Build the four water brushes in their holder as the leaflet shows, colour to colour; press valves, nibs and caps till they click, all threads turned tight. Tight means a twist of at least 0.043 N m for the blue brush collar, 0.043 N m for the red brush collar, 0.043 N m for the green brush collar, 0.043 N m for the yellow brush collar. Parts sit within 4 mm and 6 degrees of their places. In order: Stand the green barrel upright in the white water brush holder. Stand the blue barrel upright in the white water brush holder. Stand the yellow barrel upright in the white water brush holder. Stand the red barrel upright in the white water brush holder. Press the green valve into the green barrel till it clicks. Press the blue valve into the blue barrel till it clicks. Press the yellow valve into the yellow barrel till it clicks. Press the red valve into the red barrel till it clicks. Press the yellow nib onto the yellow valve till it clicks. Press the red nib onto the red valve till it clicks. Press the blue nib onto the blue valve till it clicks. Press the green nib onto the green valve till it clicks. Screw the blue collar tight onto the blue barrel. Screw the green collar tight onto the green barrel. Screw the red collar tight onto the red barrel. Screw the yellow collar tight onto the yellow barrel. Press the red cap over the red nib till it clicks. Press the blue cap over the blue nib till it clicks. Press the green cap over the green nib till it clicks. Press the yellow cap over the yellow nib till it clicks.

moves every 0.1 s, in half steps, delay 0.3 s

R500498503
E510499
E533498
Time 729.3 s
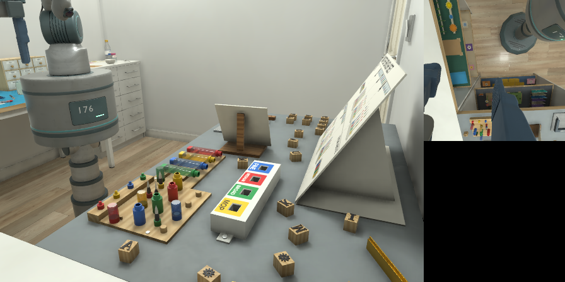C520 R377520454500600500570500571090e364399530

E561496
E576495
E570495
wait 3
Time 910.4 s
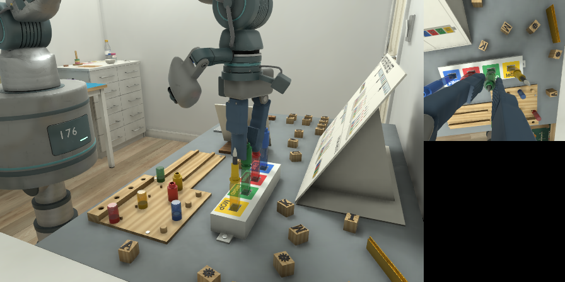C520 R514558379499600499424498435020e442452428

R496498509502586501500
R496498511500602500500
R498498512500612500500
R500498512502614500500
R503498512502616502500
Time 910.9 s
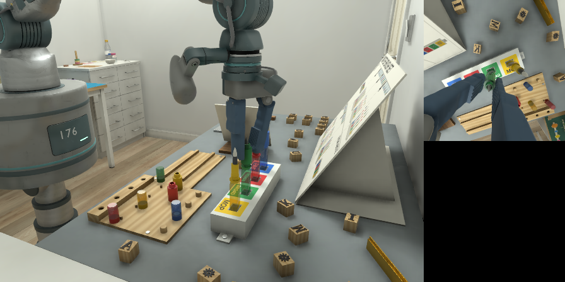C520 R513558380498600500406499465020e442452428

R505498511502616501500
R506498508501614502500
R506498508501614502500
R507498504500614500500
R508500502501616498500
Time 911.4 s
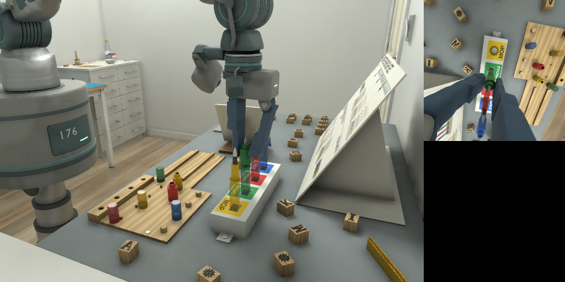C520 R515558383499600501427499568020e443452429

R508498500501616498500
R508498499500614500500
R506500497500614500500
R505498496500610500500
R502498496500586500500
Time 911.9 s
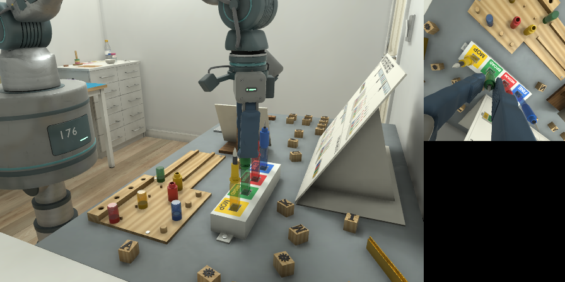C520 R517558383500600502520498598020e444454429

R500498497500558500500
R498498499498542499500
R498498499500538500500
R499498497500536500500
R499498497500542500500
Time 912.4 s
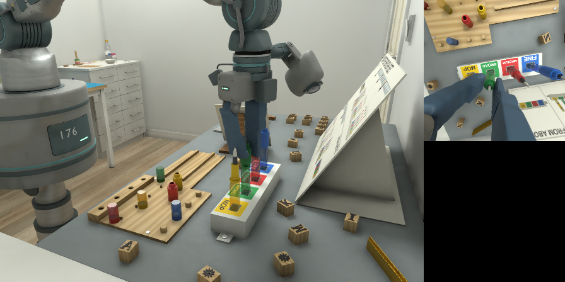C520 R518558382501600501582498558020e444455428

R498498495500568500500
R496498492499596502500
R493498492500612502500
R492498494500614502500
R491498494500614500500
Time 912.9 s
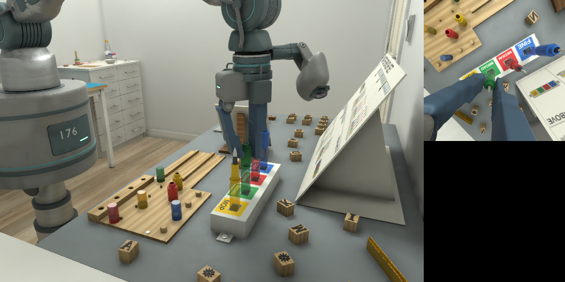C520 R519559380502600501599498514020e444456428

R490498496501614502500
R489498498499614503500
R489498500500614503500
R487498501499614502500
R488498504499612502500
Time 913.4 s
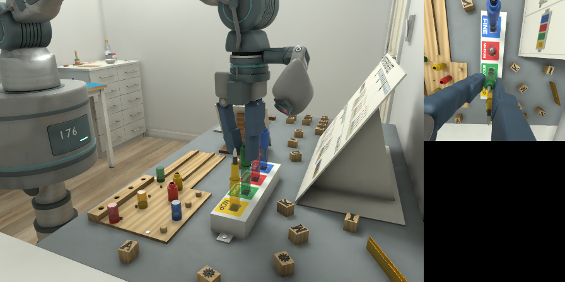C520 R517559378501600500572499431020e443455427

R489498504500598502500
R490498506500580502500
R493498503500546502500
R497498503501518502500
hold
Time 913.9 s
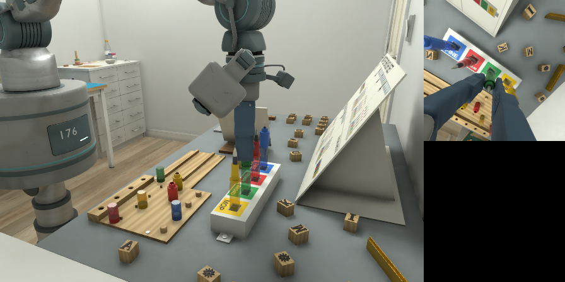C520 R515559378500600499483499401019e443454427

hold
hold
R496498502499500498510
R496498502499496498507
R499498498499480498500
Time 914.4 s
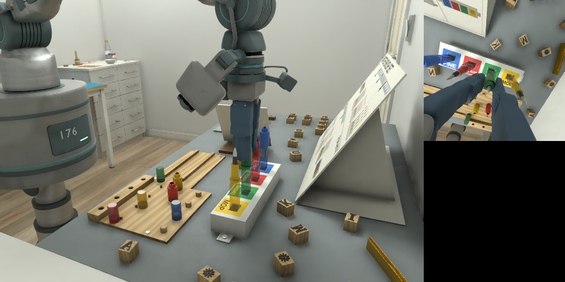C520 R514559378499600499463499407019e443454427

R500498496500460500500
R504498494500428500500
R509498496498402499500
R512498501498388498500
R514496505498386500500
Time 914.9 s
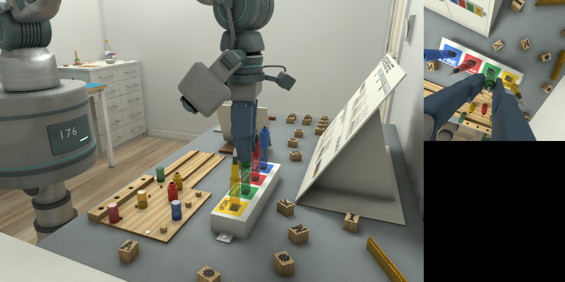C520 R515559378500600499482499402023e443454427

R510496507498384499500
R511496510498384499500
R508496512500384497500
R506496513499384498500
R503498514500386500500
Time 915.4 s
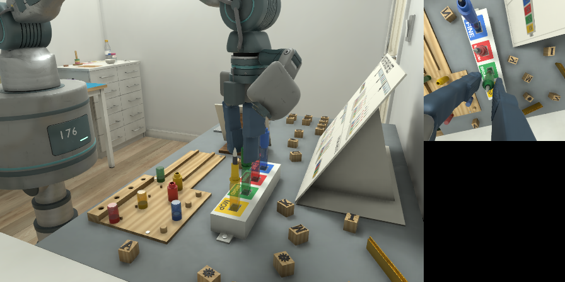C520 R518559378501600499572499431027e444456427

R500496515500386500500
R497498514500384498500
R494496515500384498500
R493496514500386500500
R492496514498386499500
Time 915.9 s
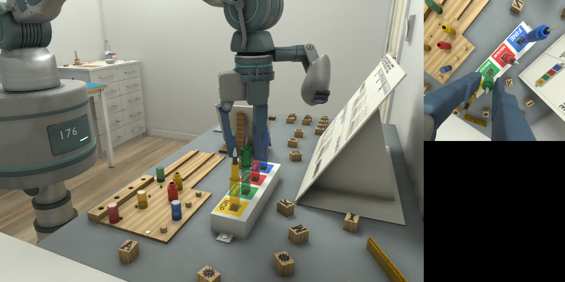C520 R519559381501600501597499526027e444455428

R489498512499384499500
R485498510500384500500
R485498506500384500500
R484498503500384500500
R484496500500386500500
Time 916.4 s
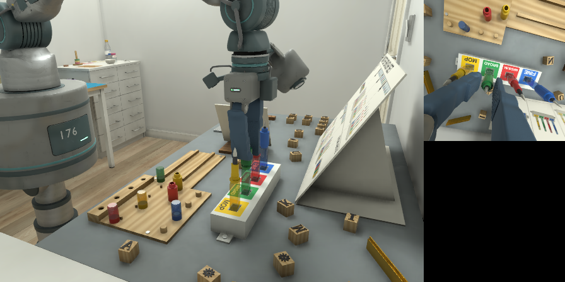C520 R517559384501600501528499596027e444453429

R486496497498388500500
R489498495498396499500
R492498494499412502500
R496498496499446501500
hold
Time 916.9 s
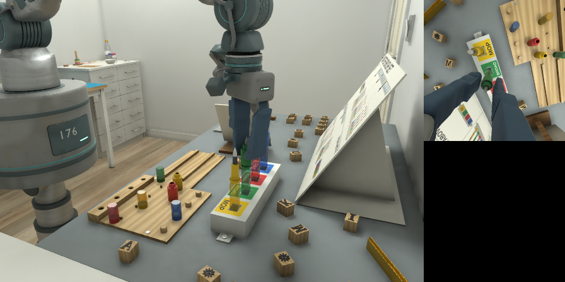C520 R514559383500600501434499575027e442451429

hold
hold
R498496501500502500489
R499498503500506500500
R500498504500528500500
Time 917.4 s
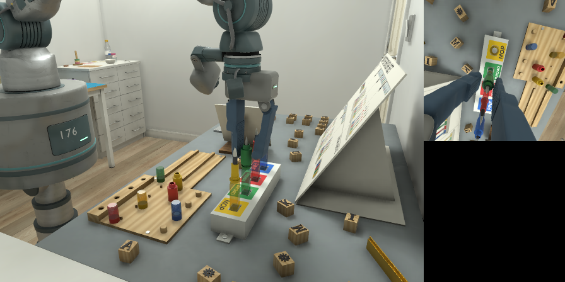C520 R514559382499600501413499550027e443451429

R503498505500556500500
R506498505500584500500
R507498505501602499500
R509498505501612498494
R508498502502616501500
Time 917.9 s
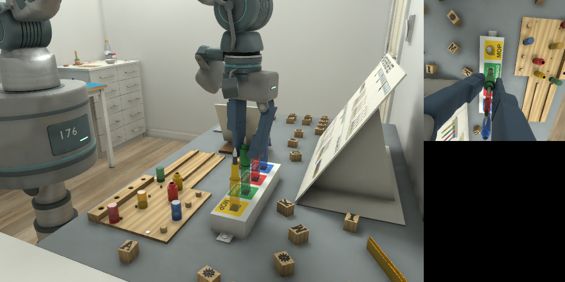C520 R515559383499600501430499571020e443452429

R508498500502614501500
R508498499500614500500
R505498495500614500500
R504498494500614500500
R503498493500614500500
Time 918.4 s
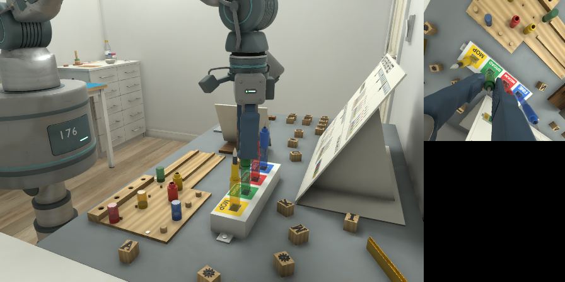C520 R517559383500600502521498598020e444454429

R502498493500614500500
R500498490500616500500
R498498490500616500500
R496498491500614502500
R492498494500614502500
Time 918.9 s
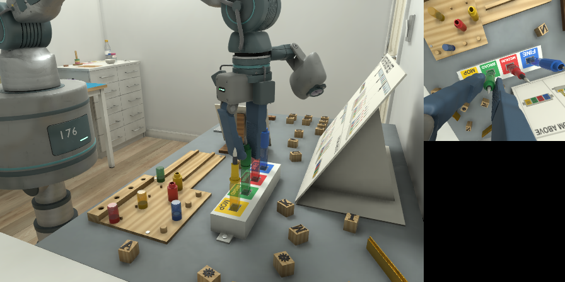C520 R519559381501600501590498543020e444455428

R491496494498614502500
R490496496498610501500
R492496498498584501500
R493498501501556501500
R494498501502540501500
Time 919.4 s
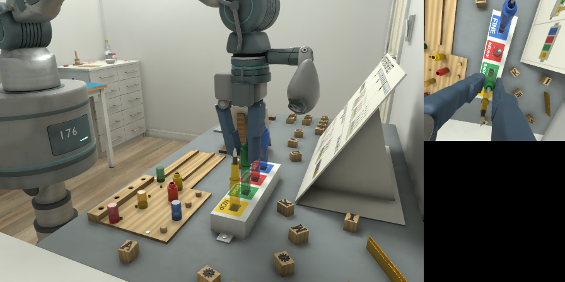C520 R518559379502600500584499446020e444455427

R494498501500538500500
R495496502500538500500
R494496504500542500500
R490498503500568500500
R489498503501592502500
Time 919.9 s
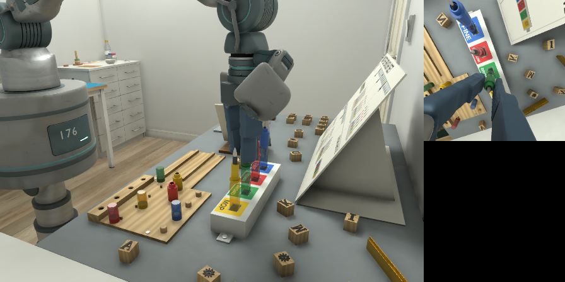C520 R516559378501600499544499410020e443455427

R489498504502594502500
R492498506500578502500
R493498505500548500500
hold
hold
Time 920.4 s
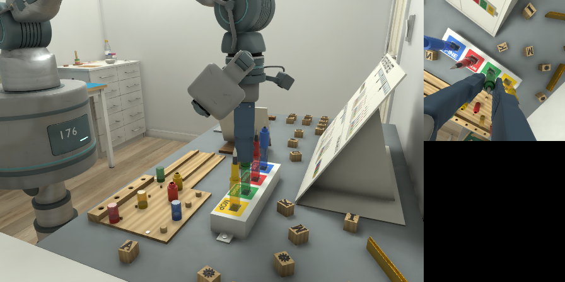C520 R515559378500600499476499403020e443453427

hold
R499496503500498500510
R499496503500496500506
R499496498498480501500
R502496495498460501500
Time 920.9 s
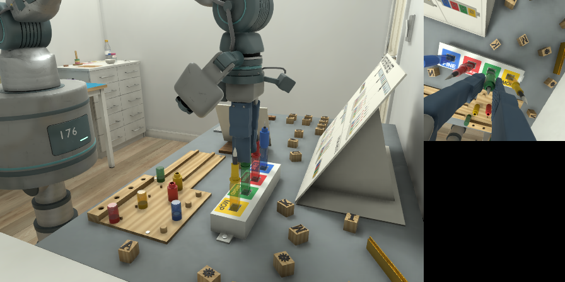C520 R514559378500600499462499407020e443453427

R505496496500428500500
R510498497500402500500
R510498501500388498500
R512498505498384498500
R510496507499384498500
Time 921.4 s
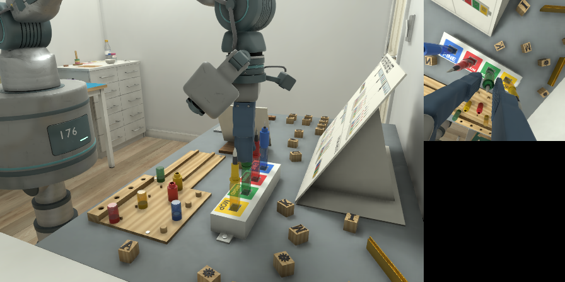C520 R515559377499600499489499401026e443454427

R511496510498384499500
R510496510500384500500
R506498513500384500500
R503498514499384498500
R500498515499384498500
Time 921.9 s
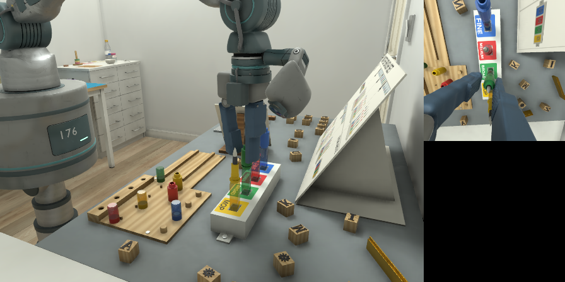C520 R518559378501600499579499438026e444456427

R497496516500384498500
R496496516500386500500
R493496514500386500500
R490496513500384500500
R488498510500384500500
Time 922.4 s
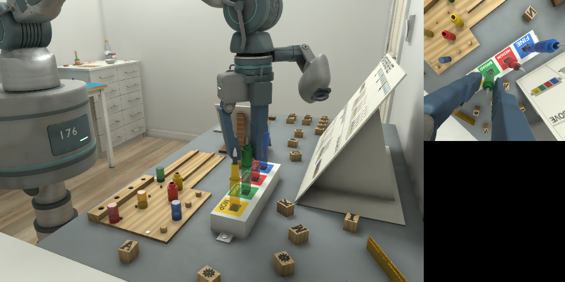C520 R519559381501600501593499536026e445456428

R487498509500384500500
R485498506500384500500
R484496503500384500500
R484496500500386500500
R486498499500388500500
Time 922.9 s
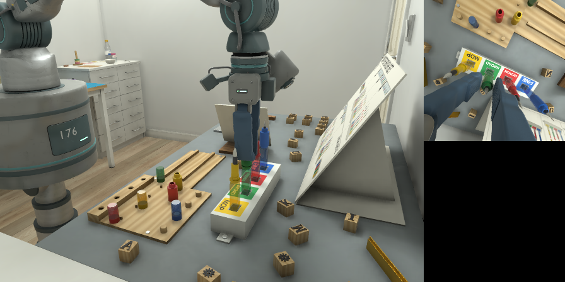C520 R517559384500600501518499598026e444453429

R489498495500396500500
R492498494500412500500
R496498496500446500500
hold
hold
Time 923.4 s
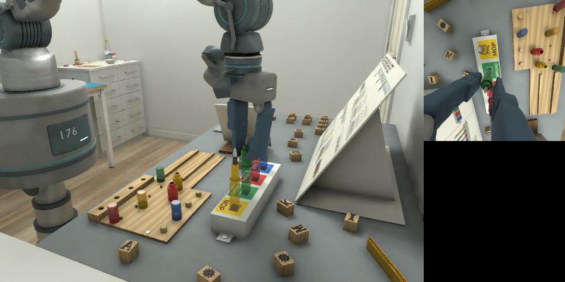C520 R514559383499600501427498569026e443451429

hold
R498496501500500500490
R498496501499506498500
R501498502499528498500
R503498505500556500500
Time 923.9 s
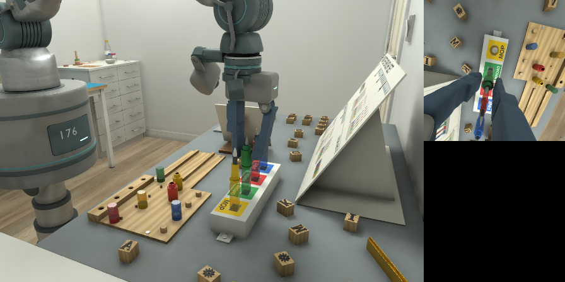C520 R514559383499600501413498550026e443452429

R506498505500584500500
R508498506500604500494
R509498505500612500500
R508498502500614500500
R508498500500614500500
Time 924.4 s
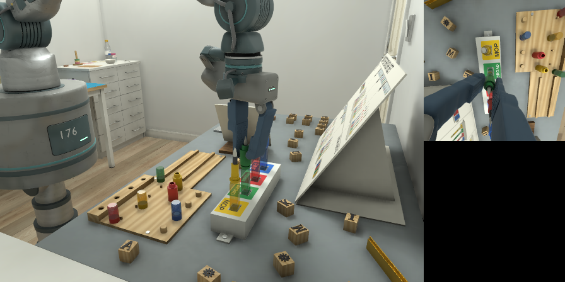C520 R515559383499600501443499582020e443452429

R508498499500616500500
R506498497500616500500
R504498494500610500500
R501498495499584498500
R500498497499556499500
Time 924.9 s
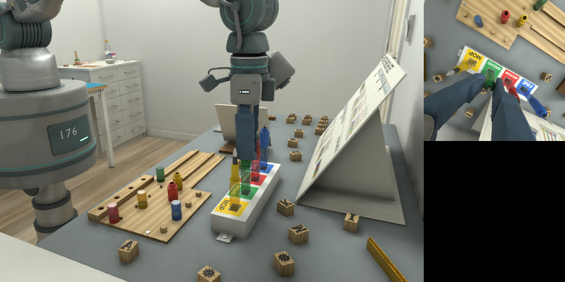C520 R518559383500600501540499591019e444454429

R498498499500540500500
R500498497500538500500
R499498497500538500500
R499498497500542500500
R497498497500568500500
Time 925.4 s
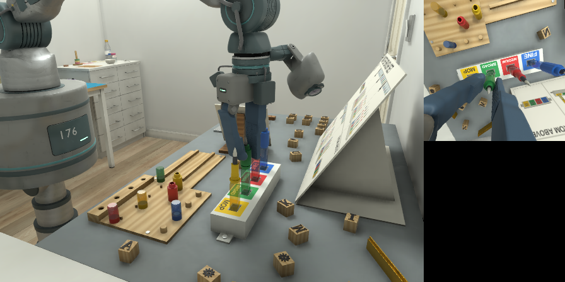C520 R518559381501600501584499555019e444455428

R496498492500596500500
R495498493500610500500
R494498492500608502500
R493498495498584502500
R493498499498558501500
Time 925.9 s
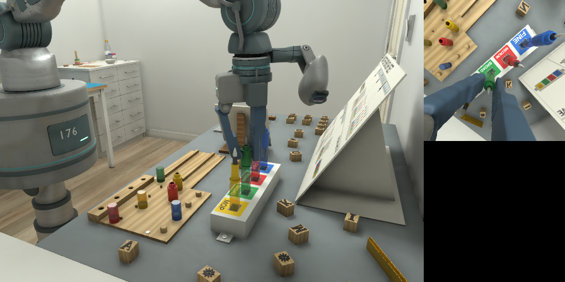C520 R519559380502600501600498503019e444455428

R494496501498542501500
R494498502500538500500
R496498501501536502500
R494498500501542501500
R492498500501568501500
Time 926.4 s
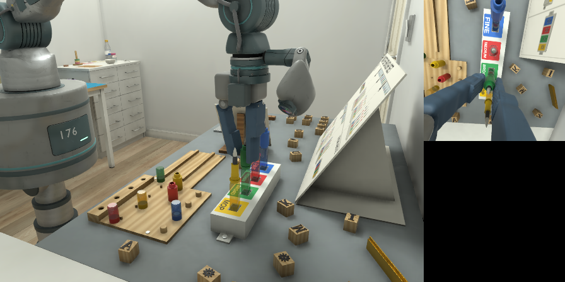C520 R518559378501600499578498437019e444455427

R489498501500596500500
R487498502500610500500
R488498504501612503500
R489498504502598502500
R490498506500580502500
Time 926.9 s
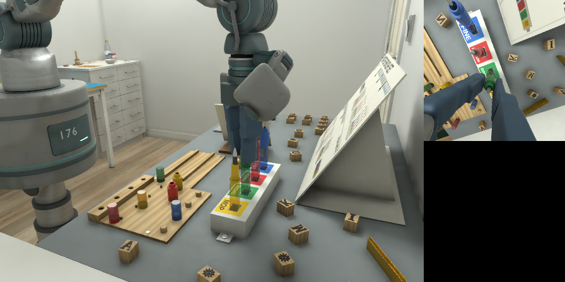C520 R516560378501600499537498407019e443454427

R493498505500546500500
R495498504500518500500
hold
hold
R499496503501498502510
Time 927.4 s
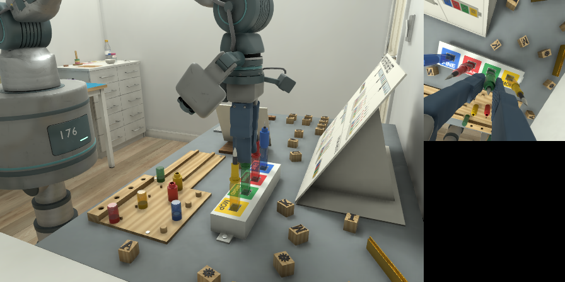C520 R514560378500600498462498407019e443453428

R498496501501494502507
R499496498500480500500
R500498496500460500500
R505498496500428500500
R510498497500402500500
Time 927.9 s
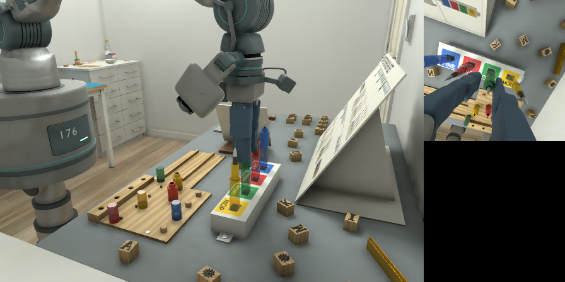C520 R514560378499600499463499407029e443454427

R512496501498388498500
R512496505498384498500
R510496509498384499500
R511498510500384500500
R510496510500384500500
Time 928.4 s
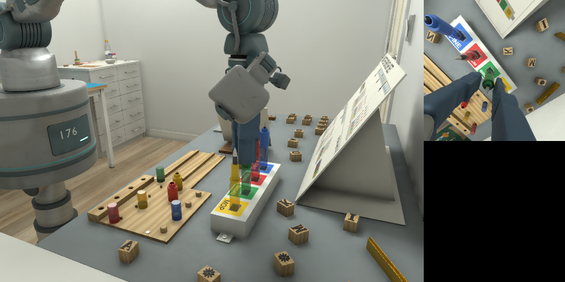C520 R516560377500600499528499404026e444456427

R504496512499384498500
R501498515499384498500
R500498516500384500500
R499496514500386500500
R496496514500386500500
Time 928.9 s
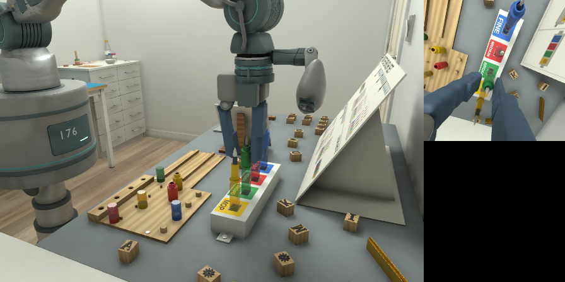C520 R519559379501600499597499475026e445457428

R493496514501384498500
R491498515501384498500
R488498510500384500500
R486498508500384500500
R485496506500384500500
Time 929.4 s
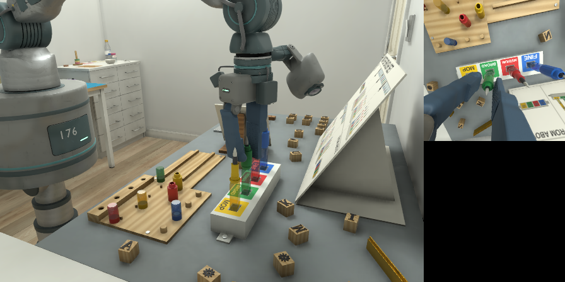C520 R519560382501600501572499570026e445455429

R484496503500384500500
R484496502500384500500
R486498497500388500500
R489498495500396500500
R492498494499412502500
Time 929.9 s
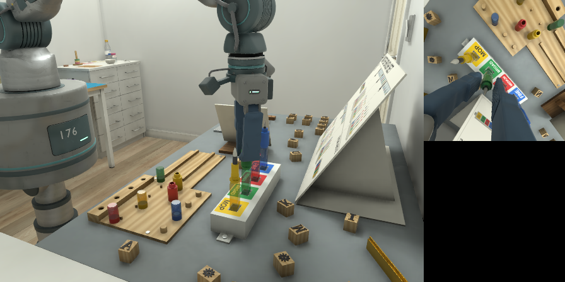C520 R516559384500600502477498597026e443452429

R496498496499446501500
hold
hold
hold
R499496503499502498489
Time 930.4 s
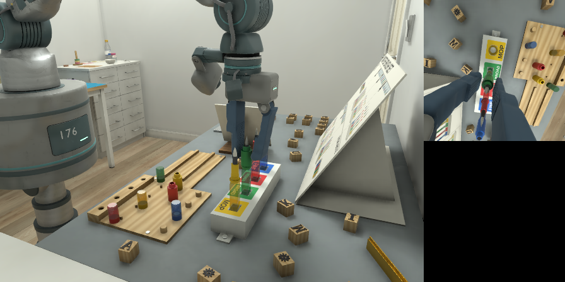C520 R514560382498600501413498549026e443452429

R499496503499506498500
R500496504500528500500
R503498505500556500500
R506498505500584500500
R507498505500604500500
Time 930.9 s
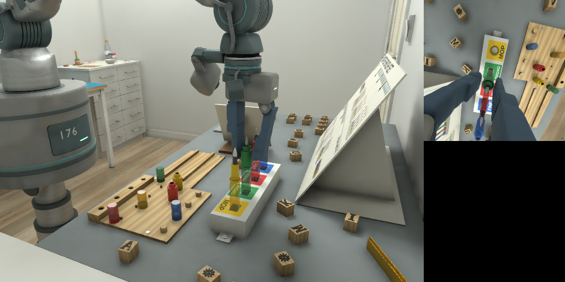C520 R514559382499600501414499551022e443452429

R507498503500612500494
R508498502501614498500
R508498500501614498500
R508498499500614500500
R507498495500614500500
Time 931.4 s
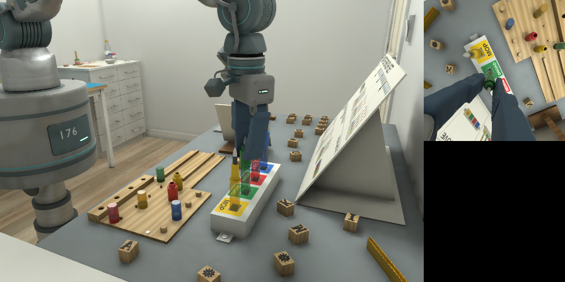C520 R516560383499600501471498596020e444453429

R506498494500614500500
R502498492500616500500
R500498492500616500500
R499498492500614500500
R497498492499614502500
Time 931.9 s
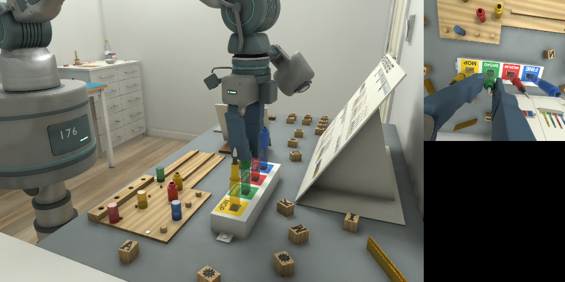C520 R518560382501600502565498576020e444455428

R493498492500614502500
R492498492500614502500
R491498494500614502500
R490498496501614502500
R489498498498614501500
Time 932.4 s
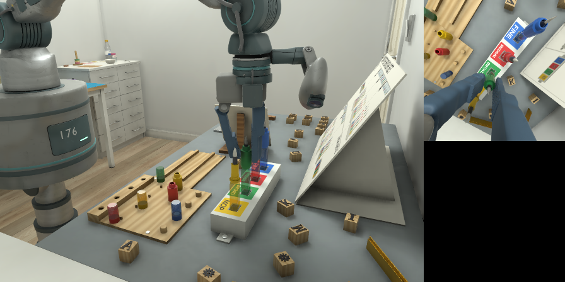C520 R518560380502600500599498484020e444456427

R486498500499614501500
R487498501501606503500
R489498502502596501500
R491498504502582500500
R492498506500568500500
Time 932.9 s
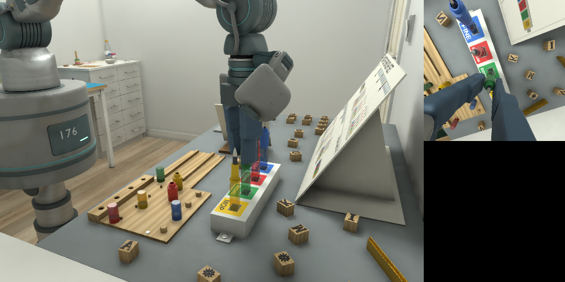C520 R516560378501600498539498408020e443454427

R495498507500552502500
R495496505500540502500
R497496503500522500500
hold
R499496503500502500500
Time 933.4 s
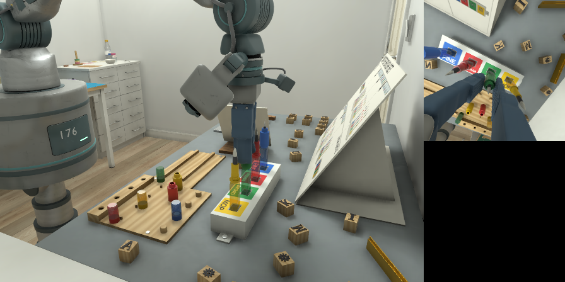C520 R514560378500600499472499404020e443454427

hold
hold
R498496501500500500510
R498496501500502500506
hold
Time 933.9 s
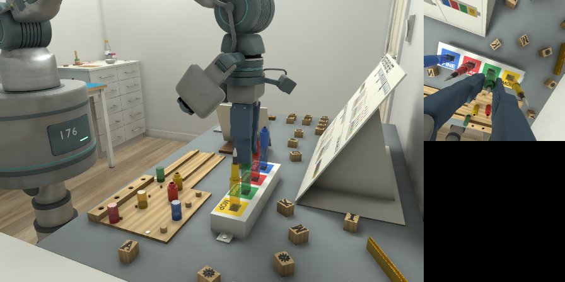C520 R514560378499600499463499407020e443454427

hold
R497496503
R497480503
R496460502
R497434499499498498500
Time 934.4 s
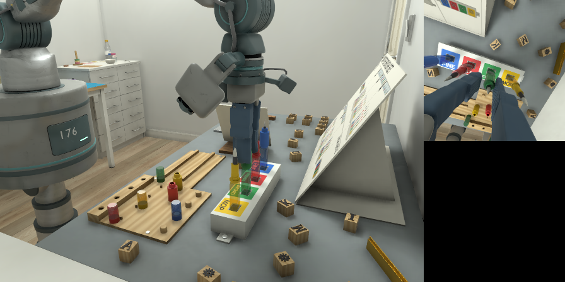C520 R514560378499600499462499407026e443454427

R496424500499494498500
R489444505500476500500
R480476508501452502500
R470502511501424502500
R462510513500404500500
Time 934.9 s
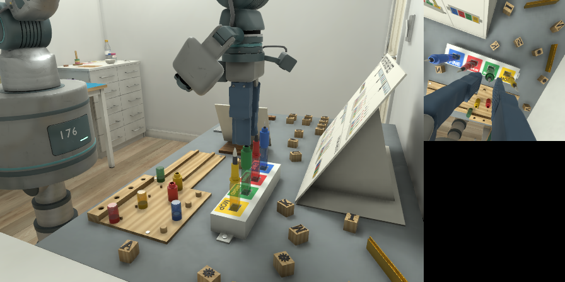C520 R514547378500600499465499406026e440446429

R457512516500394500500
R458512518500392500500
R459514517500390500500
R459514517500390500500
R459512516500392500500
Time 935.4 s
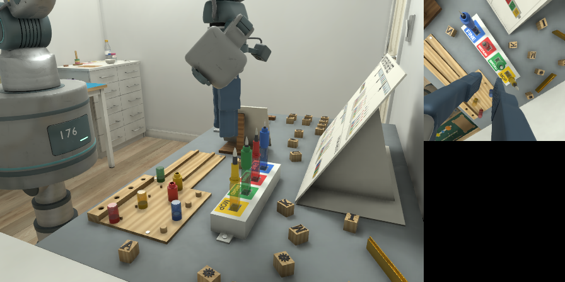C520 R506548381500600499539499408026e435439430

R459512516500392500500
R459512516500392500500
R457514516500390500500
R458512515500390500500
R459514517500392502500
